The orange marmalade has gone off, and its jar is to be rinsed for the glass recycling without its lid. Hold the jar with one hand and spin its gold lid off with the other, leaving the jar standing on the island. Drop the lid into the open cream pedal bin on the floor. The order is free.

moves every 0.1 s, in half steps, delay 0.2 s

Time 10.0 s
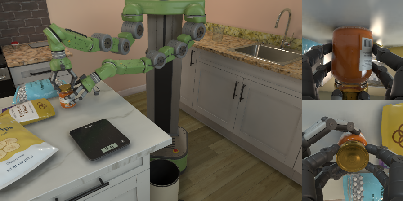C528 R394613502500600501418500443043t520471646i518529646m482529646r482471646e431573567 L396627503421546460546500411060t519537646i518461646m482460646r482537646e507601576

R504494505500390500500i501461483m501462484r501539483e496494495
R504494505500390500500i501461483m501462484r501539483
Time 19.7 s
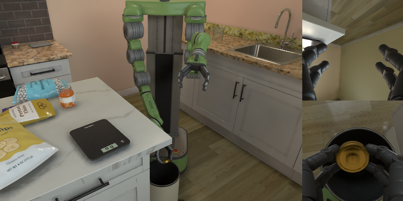C528 R522756529524584452410500456043t519471646i518529646m482529646r482471646e484646606 L546603485477561424596500471090t519553647i518447647m482447647r482553647e565623582

Rt499513497i502481495m502481495r502519495
R498500501t500499500i500500501m500500501r500500501
Ri500501500m500501500r500499500
R500502500t500499500i500501500m500501500r500499500
Rt500499499i500501499m500501499r500499499
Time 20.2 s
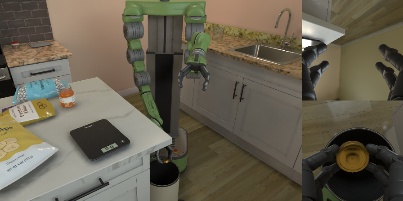C528 R522756529524584452410500456045t519470646i518530647m482530646r482470646e484646606 L546603485477561424596500471090t519553647i518447647m482447647r482553647e565623582

R501502502t500497500i500502500m500502500r500498500
Rt500490500i500509500m500509500r500490500
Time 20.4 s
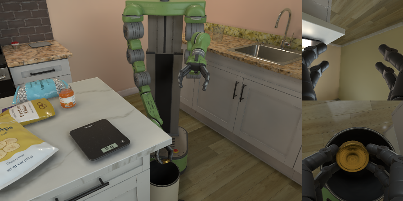C528 R522756529524584452410500456048t519468646i518532647m482532647r482469647e484646606 L546603485477561424596500471090t519553647i518447647m482447647r482553647e565623582

Rt500485501i500516500m500515500r500484500
R497492503t500489500i500513500m500512500r500487500
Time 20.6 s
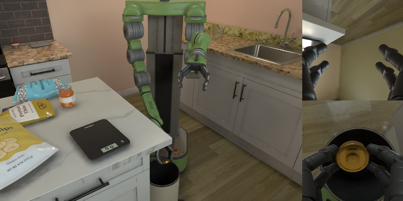C528 R522756529524584452410500456050t519467646i518533646m482533646r482468646e484646606 L546603485477561424596500471090t519553647i518447647m482447647r482553647e565623582

R497478505i500507500r500493500
R495454510
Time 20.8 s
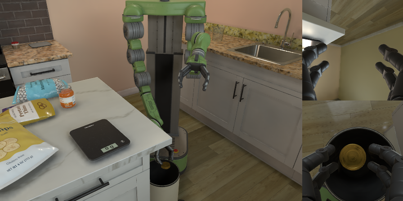C528 R522756529524584452410500456064t519459646i518539647m482539647r482461647e484646606 L546603485477561424596500471090t519553647i518447647m482447647r482553647e565623582

R493430514
R493412516
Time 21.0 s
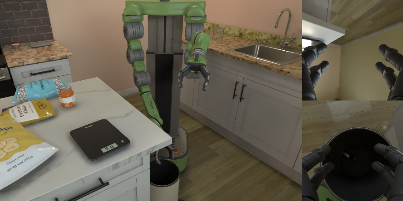C528 R522755529524584452410500455076t519454646i518546647m482545647r482454647e483646608 L546603484477561424596500471090t519553647i518447647m482447647r482553647e565623582

R493406516
R493416514
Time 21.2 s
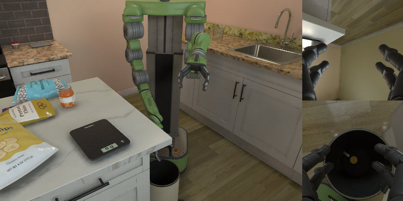C528 R521748530524584452410500455076t519454646i518546647m482546647r482454647e480646614 L546603484477561424596500471090t519553647i518447647m482447647r482553647e565623582

R493436511
R495462507
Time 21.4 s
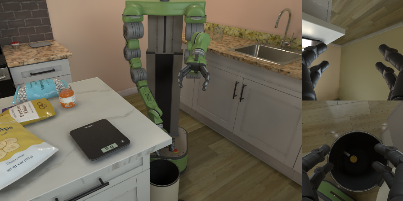C528 R520738532524584452410500456076t519454646i518546647m482546647r482454647e477644621 L546603485477561424596500471090t519553647i518447647m482447647r482553647e565623582

R500484503
hold
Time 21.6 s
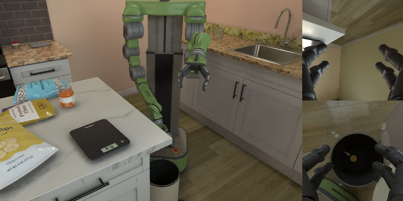C528 R520730534524584452410500456076t519454646i518546647m482546647r482454647e474642626 L546603485477561424596500471090t519553647i518447647m482447647r482553647e565623582

hold
hold
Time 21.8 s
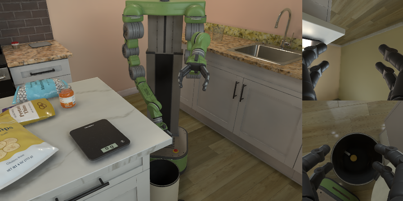C528 R519730534524584452410500456076t519454646i518546647m482546647r482454647e474642626 L546603485477561424596500471090t519553647i518447647m482447647r482553647e565623582

hold
hold
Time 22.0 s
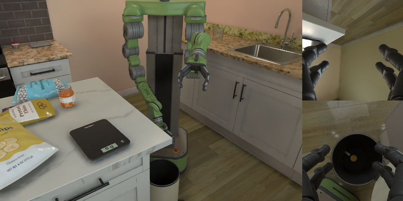C528 R520730534524584452410500456076t519454646i518546647m482546647r482454647e474642626 L546603484477561424596500471090t519553647i518447647m482447647r482553647e565623582

hold
hold
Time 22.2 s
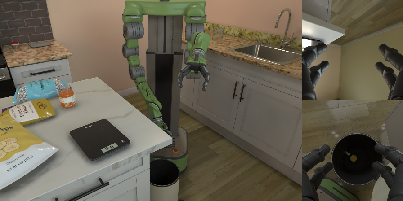C528 R520730534524584452410500456076t519454646i518546647m482546647r482454647e474642626 L546603485477561424596500471090t519553647i518447647m482447647r482553647e565623582

hold
hold
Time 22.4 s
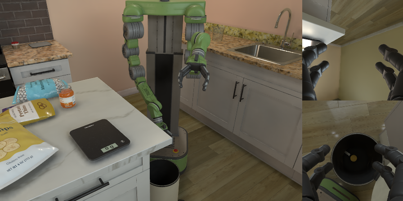C528 R520730534524584452410500456076t519454646i518546647m482546647r482454647e474642626 L546603485477561424596500471090t519553647i518447647m482447647r482553647e565623582

hold
hold
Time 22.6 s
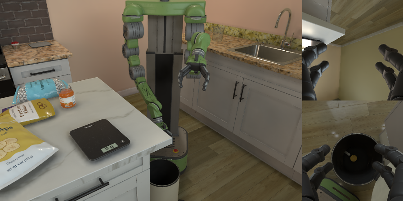C528 R520730534524584452410500456076t519454646i518546647m482546647r482454647e474642626 L546603485477561424596500471090t519553647i518447647m482447647r482553647e565623582

done
